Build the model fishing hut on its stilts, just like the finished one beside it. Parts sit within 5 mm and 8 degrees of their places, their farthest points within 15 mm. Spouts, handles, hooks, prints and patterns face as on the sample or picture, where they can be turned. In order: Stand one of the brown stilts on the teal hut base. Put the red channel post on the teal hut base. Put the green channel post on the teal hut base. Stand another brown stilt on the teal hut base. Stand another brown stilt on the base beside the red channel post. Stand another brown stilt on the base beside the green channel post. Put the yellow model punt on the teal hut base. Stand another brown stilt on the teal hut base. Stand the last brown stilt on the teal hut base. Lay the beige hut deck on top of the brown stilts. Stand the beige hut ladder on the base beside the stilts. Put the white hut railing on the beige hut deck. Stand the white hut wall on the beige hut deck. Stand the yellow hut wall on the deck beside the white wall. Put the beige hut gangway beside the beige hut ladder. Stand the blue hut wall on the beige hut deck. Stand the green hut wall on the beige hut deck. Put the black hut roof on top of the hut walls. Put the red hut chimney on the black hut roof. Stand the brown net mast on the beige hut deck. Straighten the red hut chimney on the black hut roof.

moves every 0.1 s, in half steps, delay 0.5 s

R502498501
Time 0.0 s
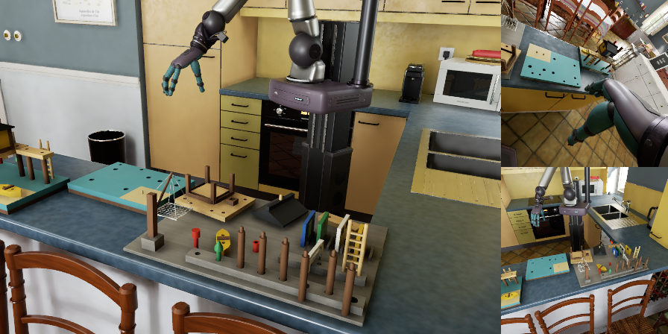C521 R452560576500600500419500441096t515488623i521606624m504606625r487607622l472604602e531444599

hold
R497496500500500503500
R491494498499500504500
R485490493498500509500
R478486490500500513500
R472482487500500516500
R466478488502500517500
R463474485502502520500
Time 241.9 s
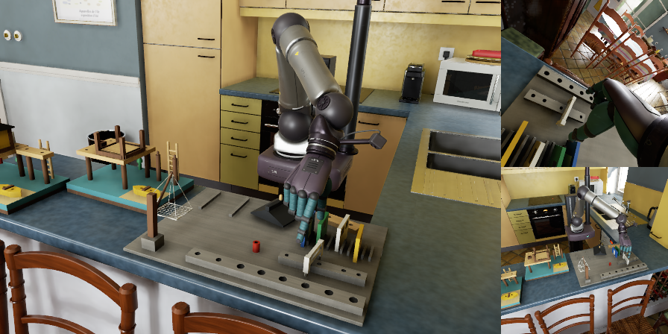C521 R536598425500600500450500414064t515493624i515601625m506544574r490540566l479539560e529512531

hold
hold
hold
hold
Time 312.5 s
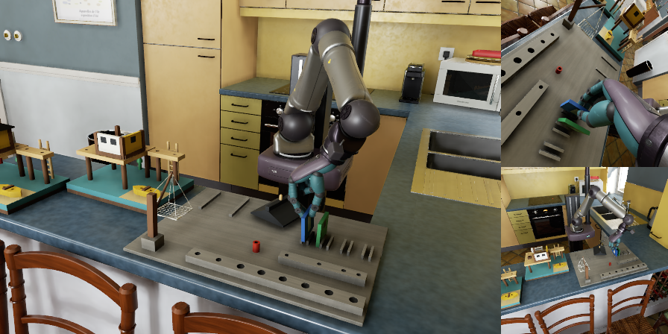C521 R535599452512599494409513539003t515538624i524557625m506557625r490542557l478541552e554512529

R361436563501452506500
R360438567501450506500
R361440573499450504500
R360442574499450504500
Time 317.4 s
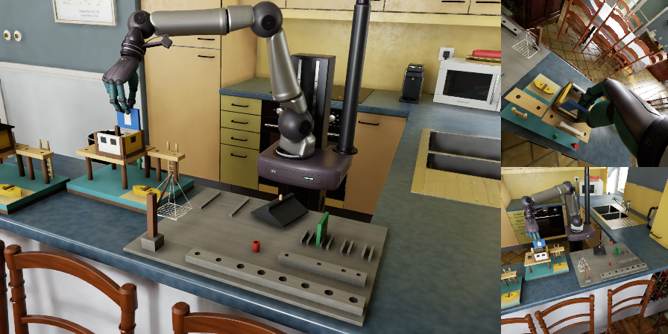C521 R419564523503600505458506410003t515538624i524557625m506557625r490543556l478542551e513504560

R502512501
R502512501
R502512501
R502512501
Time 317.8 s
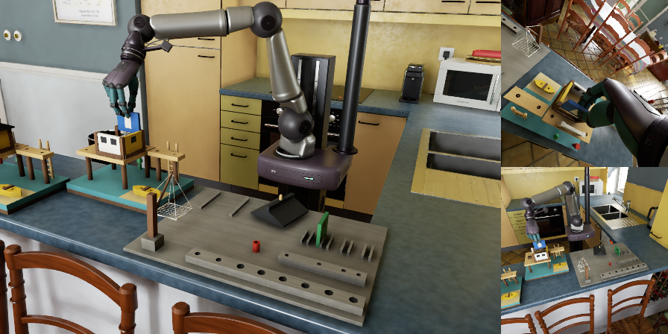C521 R419566523503600505458506410003t515538624i524557625m506557625r490543556l478542551e513504560

R502512501
R502512504
R502512504
R502512501
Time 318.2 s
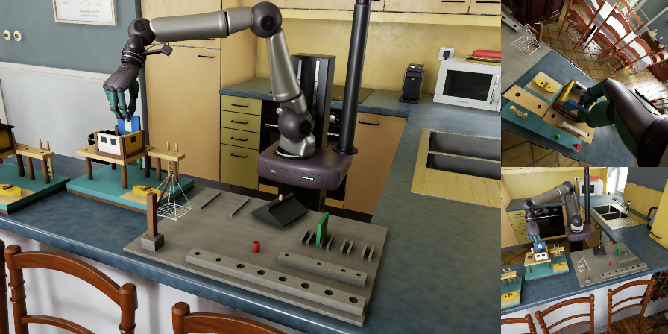C521 R419569523503600505458506410003t515538624i524557625m506557625r490543556l478542551e512504560

R502512501
R502512501
hold
R502504501
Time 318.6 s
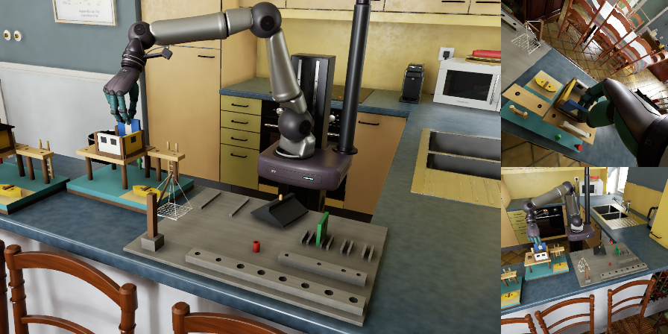C521 R419571523503600505458506410003t515538624i524557625m506557625r490543556l478542551e512505560

hold
hold
hold
R503500503t502511496i499493497
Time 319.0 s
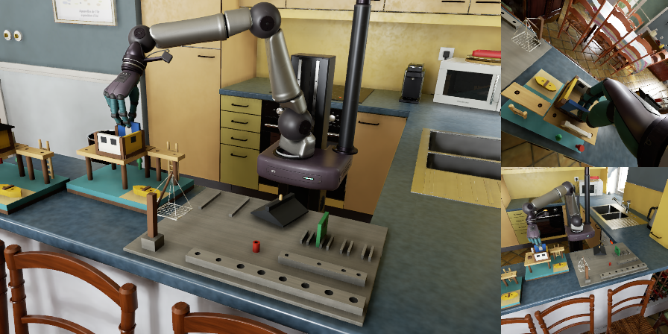C521 R419574523503600505458506410003t515538624i524557625m506557625r490543556l478542551e512505560

R502504504497498497500
R502508504497498495500
R500512503
R502512501
R503514500
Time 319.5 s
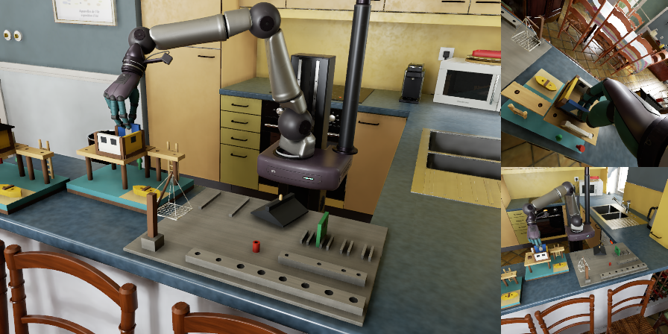C521 R419574523503600505458506410003t515538624i524557625m506557625r490543556l478542551e512505560

R504512501
R503512503
R502512501
hold
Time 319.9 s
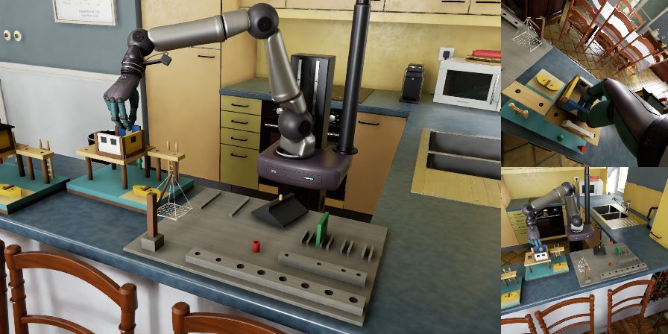C521 R419576523505600504459506409003t515538624i524556625m506557625r490543556l478542551e510505560

R502506501
hold
R503506503
R502498501
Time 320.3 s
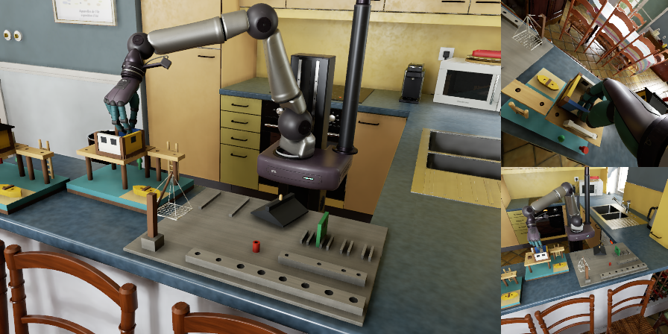C521 R419578523506600504459506409003t515538624i524556625m506557625r490543556l478542551e510505560

hold
hold
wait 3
R503500503t501510497i499495498m500496498
Rt500504499i499498499m500498499
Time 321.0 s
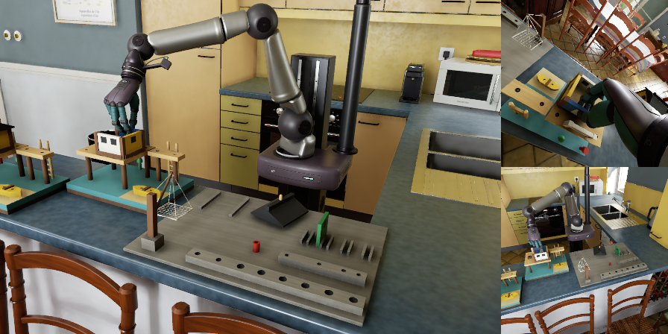C521 R419578523506600504459506409003t515538624i524556625m506556624r490543556l478542551e509506560

Rt500499500i500501500m500501500
R502498501t500497500i500503500m500503500
Rt500496500i500505500m500505500
R502498501i500504500
Rt500497500i500502500r500498502l500499501
Rt500498500i500501501r500499504l501497503
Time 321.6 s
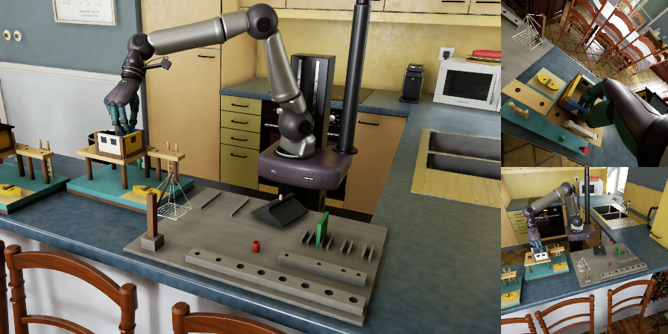C521 R419578523506600504459506409004t515537624i524556625m507556624r490543556l478542551e510506560

Rt500498500m500501501r500498507l501498505
Ri500501501l500499503
R502496501i500501500r500500504l500500502
R502488501r500500502l500500502
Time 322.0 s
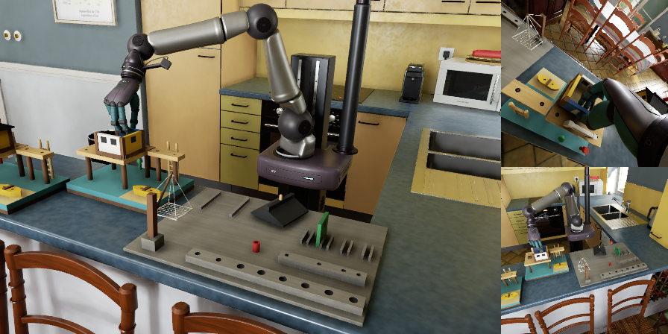C521 R419578523506600504459506409013t515533624i524561625m507561625r490543556l478541551e510506560

R503480503r500500502
R506468499
R511458493500504500500t500497500i500503500m500503500r500500502l501500502
R529458477500510500500r500499501
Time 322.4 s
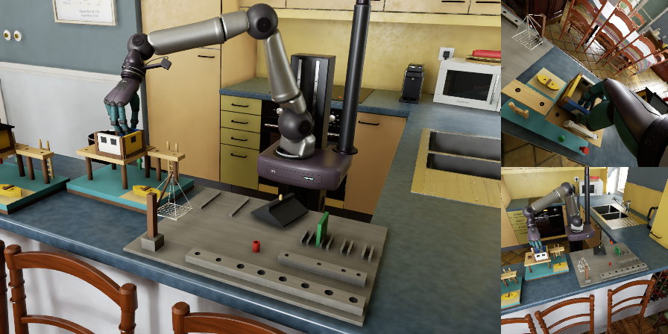C521 R419578523506600504459506409016t515531624i524562626m507562625r490541563l478539556e510506560

R550466458499520502500i500502500r500499501
R573476438499528502500l500500501
R592486425499536502500
R605494415499540502500
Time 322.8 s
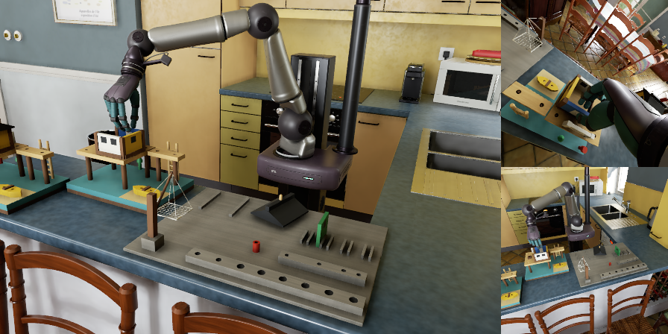C521 R420574523506600504458506409017t515531624i524563625m507563626r490541565l478539558e511505560

R616502408499544502500
R624506408500546503500
R628510406500548503500
R631514408497550503500
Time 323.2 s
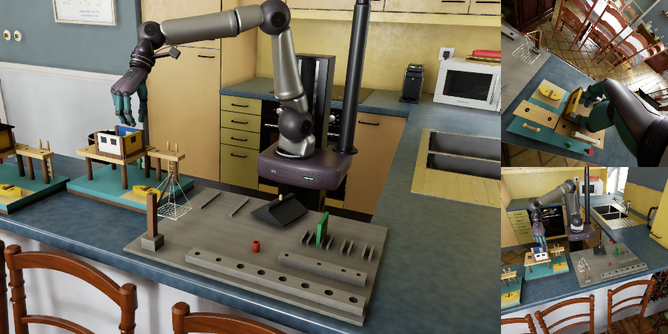C521 R428569515506600503448505415022t515528624i524565625m507565626r490540566l479539559e519502561

R632518411497550503500
R633520415497550503500
R634522418499550502500
R634524421500550503500
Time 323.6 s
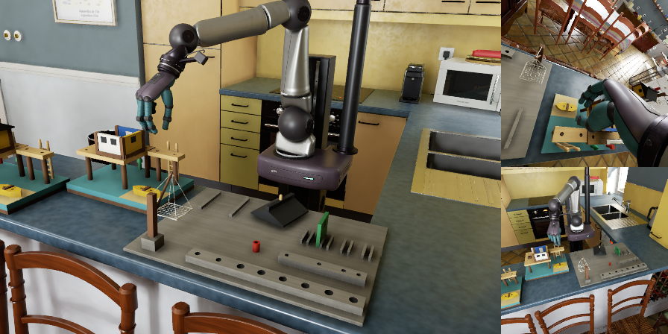C521 R447570500505600502428505431022t515528624i524565625m507565626r490540566l479539560e534499566

R636526425500550503500
R639528427500550503500
R639530430499550502500
R641534434499550502500
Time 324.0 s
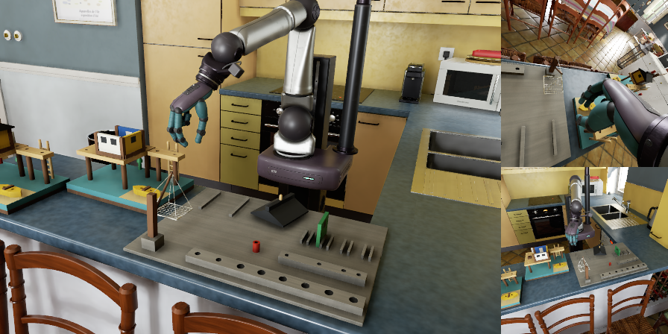C521 R473574483504600500410504457022t515528624i524565625m507565626r490540566l479539560e540498570

R641536437499548502500
R643538441502548501500
R642540446502546501500
R636544450502544501500
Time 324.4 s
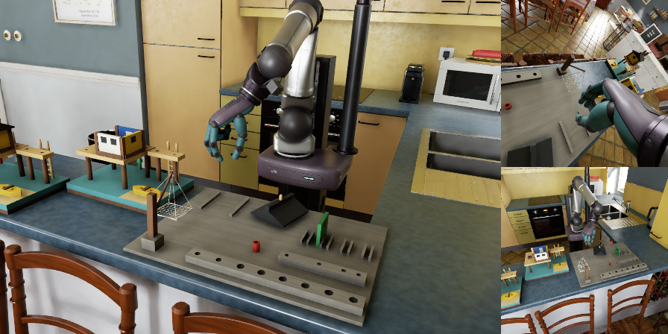C521 R496579470502600499401502485022t515528624i524565625m507565626r490540566l479539560e542499559

R625546457500540500500
R607544466500536500500
R591542474500530500500
R566540482500522500500
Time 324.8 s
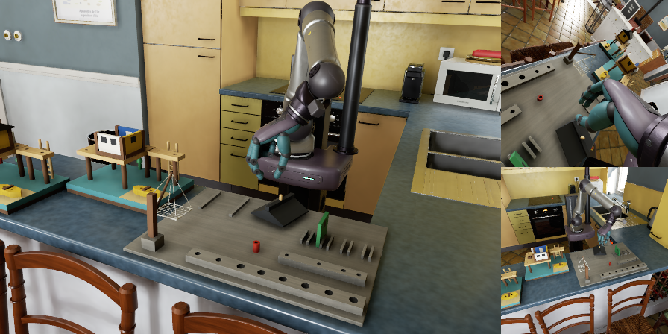C521 R517584460501600499400501510022t515528624i524565625m507565626r490540566l479539560e547503547

R546536488500514500500
R525528495501508498500
R511516499
R503508503
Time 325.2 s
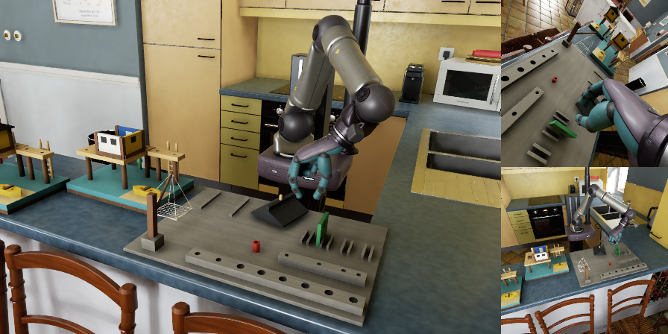C521 R538592453500600500405500532022t515528624i524565625m507565626r490540566l479539560e556511532

R500502503
hold
hold
hold
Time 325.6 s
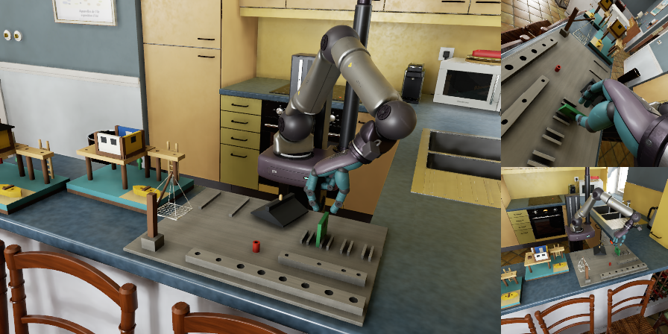C521 R546598450499600500409499540022t515528624i524565625m507565626r490540566l479539560e560517525

hold
hold
R496498505
hold
hold
R497498503
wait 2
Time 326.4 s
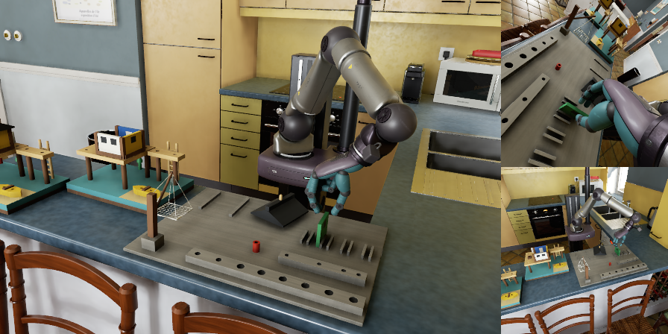C521 R546599450500600500409500541022t515528624i524565625m507565626r490540566l479539560e561518524

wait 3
R497504503
R496510505
R496520505
R495526506
R498528506
R499524504t500505500i500495500m500494500
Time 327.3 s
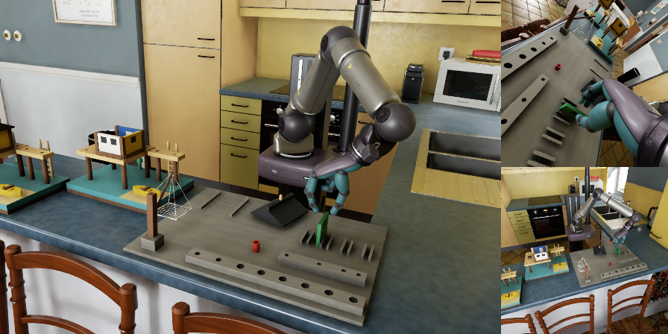C521 R546599450500600500409500541022t515528624i524565625m507565626r490540566l479539560e560518524

R500518503
R497510503t500505500i500495500m500494500
R497504503t500504500i500495500m500494500
Rt500504500i500495500m500494500
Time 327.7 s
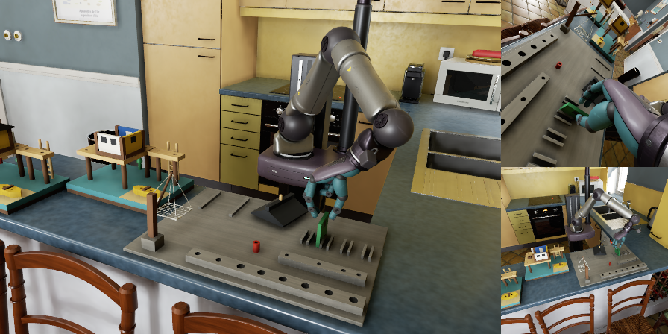C521 R546602451500600500409500541022t515528624i524565625m507565626r490540566l479539560e560518524

Rt500504500i500495500m500494500
Rt500502500i500494500
Rt500499500m500499499
Rt500506498i499498499m499497498
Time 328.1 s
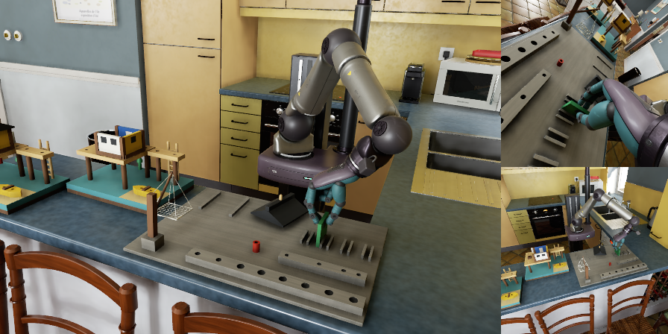C521 R546605451500600500409500541011t515533624i524560625m507559626r490540566l479539560e561519523

Rt501512496i499498498m499495497r500500497l500501498
Rt502516495i498497498m499494497l501500497
Rt502514496i499495498r500500497l501500497
Rr500500497l501501498
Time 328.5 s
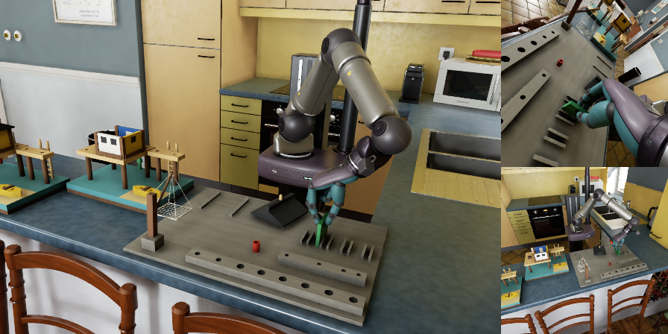C521 R545605451500600500409500541005t515534625i524554626m507554626r490540566l479539560e561519523

Rt501512496i499493497r500500497l501500498
Rr500500497l500500498
R500494503
R500484503i498494498r500500497l500500498
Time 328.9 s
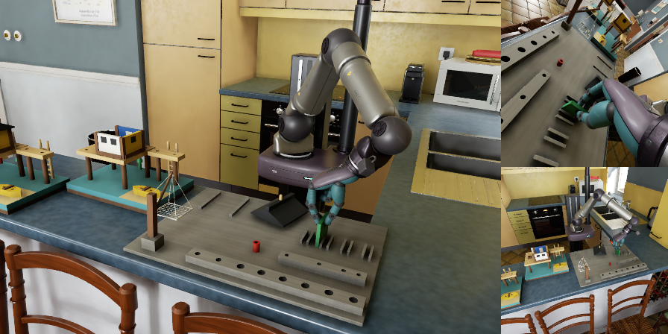C521 R545605451500600500409500541003t515536624i524555626m506554625r490540563l479539557e561519523

R495472503
R485458506r500501498l500501498
R463448511
R436442518
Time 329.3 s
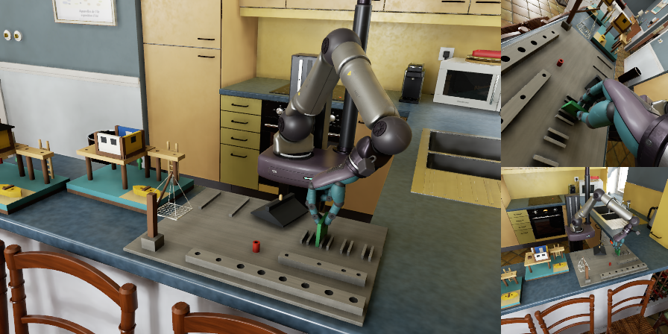C521 R545605451500600500409500541003t515536624i524555625m506554625r490540560l479539555e561519523

R410440525500502500500r499501499l500501499
R387438532
R370438539
R358438544t500512496r500501499l500501499
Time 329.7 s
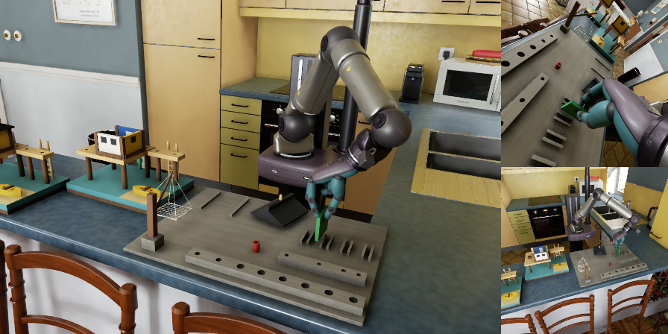C521 R544601451500600500409500541003t515536624i523555625m506554625r490540558l479540553e560518524

R352440549
R349442553499500502500
R350444558
R350446561
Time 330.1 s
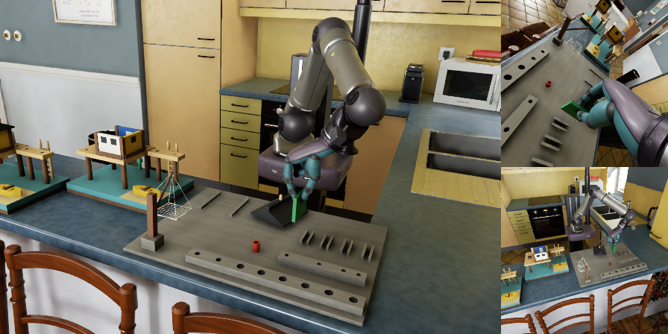C521 R529591455500600500409500541003t515536624i523555625m506554625r490541557l478541552e555513529

R350448564
R350450567
R352452571
R353454573500502500500
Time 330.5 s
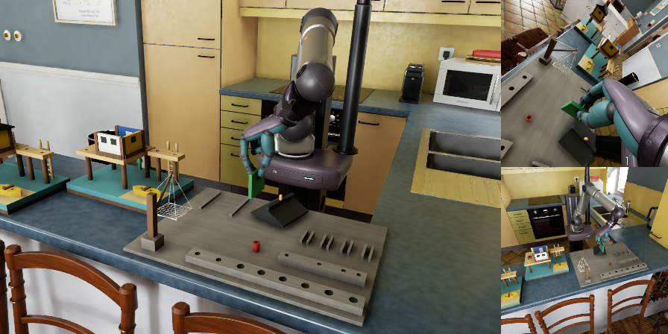C521 R504581463500600500409500541003t515536624i523555625m506554625r490542556l478542551e547507537

R354458578
R355458580
R357460584
R357462587
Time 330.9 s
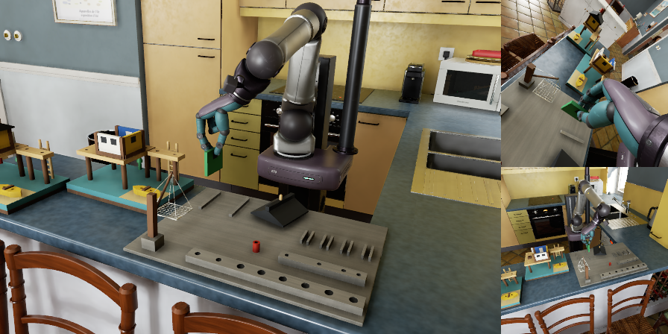C521 R476571474500600500409500541003t515536624i523555625m506554625r490542556l478542551e540504544

R360466590
R360468593
R367474593
R376478592
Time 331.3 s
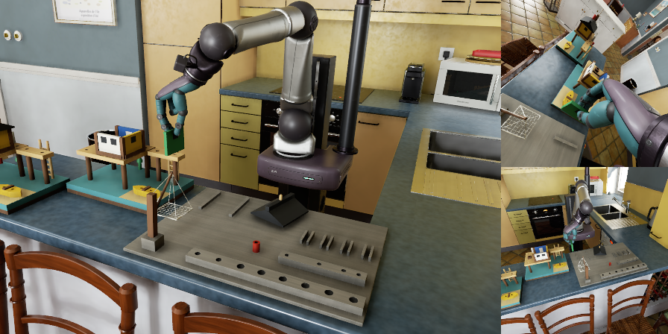C521 R454565485501600500409501542003t515536624i523555625m506554625r490542556l478542551e535503546

R389486585
R404494577
R424502562
R445512545
